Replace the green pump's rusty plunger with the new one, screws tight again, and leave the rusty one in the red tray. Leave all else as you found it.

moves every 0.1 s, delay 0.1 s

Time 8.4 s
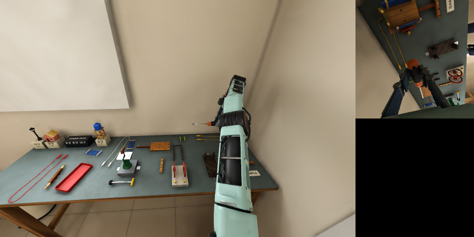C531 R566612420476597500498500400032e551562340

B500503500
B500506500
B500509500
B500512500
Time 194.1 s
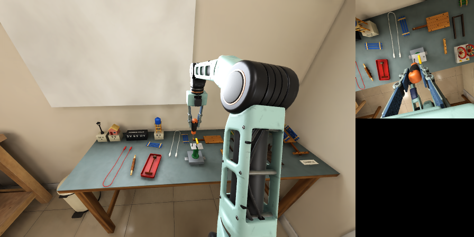C531 R522594390501600500600499497032e535518303

R500505500499558500500
R500505500500558499500
R500505500500558500500
R501505500499557500500e497499500
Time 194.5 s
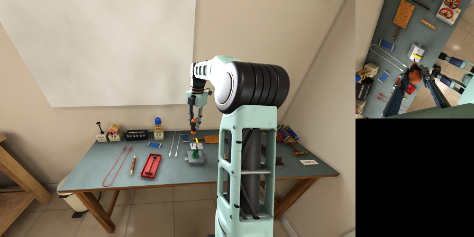C531 R522594390500600499563499423032e531518303

R501505501499557500500
R500505500499558500500
R500505500500558500500
R500505500500558500500
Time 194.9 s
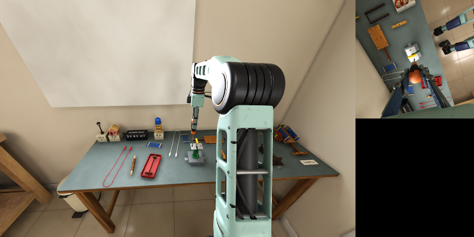C531 R523594390498600499483499401032e529518303

R500505501499553500500
R500505501499534500500
hold
hold
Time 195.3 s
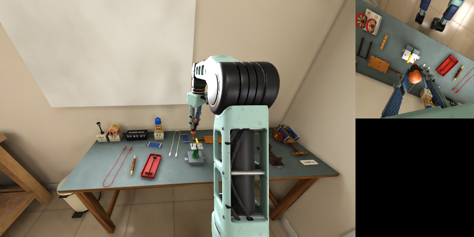C531 R523594390498600500430498429032e527518302

R500505500500501499500
hold
hold
R501501501
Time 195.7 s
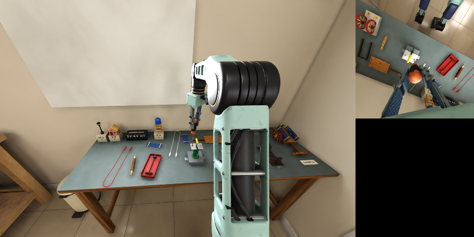C531 R522594389498600500429499429032e527517302

R500497501500497500500
R500496500500477499500
R500496500500455499500
R500499500500446499500
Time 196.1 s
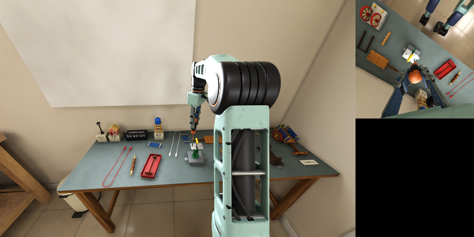C531 R522593389499600499449499414032e527518302

R500500500500444500500
R500500500500444500500
R500500500500445500500
R500500500500444499500e509501501
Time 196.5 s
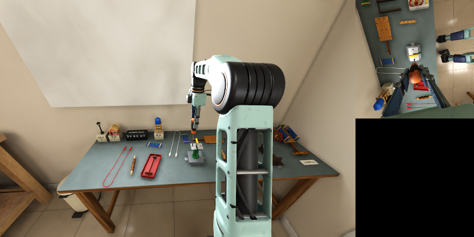C531 R522593389500600499530499405032e529518303

R500500500500444499500
R500500500500443500500
R500500500500443500500
R501499499500444499500
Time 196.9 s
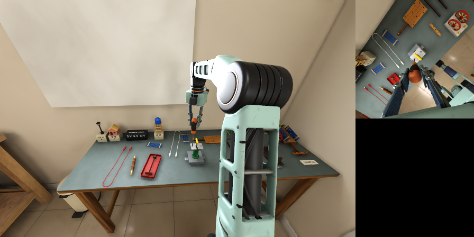C531 R523593389501600499592499461032e533518303

R500499500500444499500
R500500500500444500500
R500500500500444500500
R500500500500445499500
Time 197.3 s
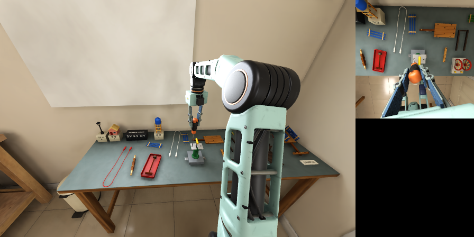C531 R523593389502600500590499544032e535518303

R500500500500443499500e511502500
R500500500500443499500
R501500500500445500500
R499500500500444500500
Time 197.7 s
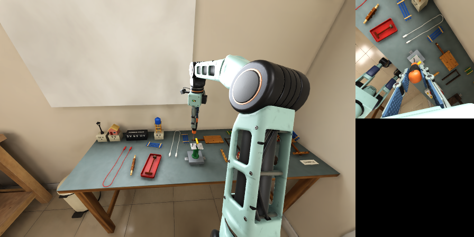C531 R523593389502600501526498596032e539519303

R500500500500443500500
R500500500500444500500
R500500500500448499500
R500505500500468499500
